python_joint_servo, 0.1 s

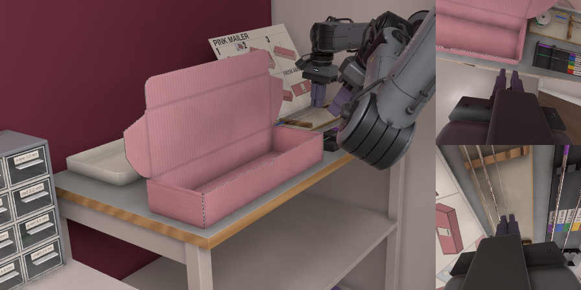R joints 46 4 11 44 38 -83 46, 660 -383 54, 11 -1 -99, -99 8 -11, 6. L joints 27 17 -66 118 4 -99 61, 422 -17 148, 56 -2 -83, -4 -100 0, 14. Torso joints 511. Base. Camera -98 1099 464, 58 -75 -31, -80 -60 -5
right.servo_j([0.810, 0.068, 0.186, 0.774, 0.669, -1.445, 0.802])
right.gripper.move(0.006)
left.servo_j([0.475, 0.297, -1.156, 2.064, 0.077, -1.722, 1.068])
left.gripper.move(0.014)
torso.move(0.511)
base.move(0.000, 0.000, 0.000)

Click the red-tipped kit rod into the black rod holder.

right.servo_j([0.811, 0.066, 0.189, 0.770, 0.666, -1.439, 0.803])
right.gripper.move(0.008)
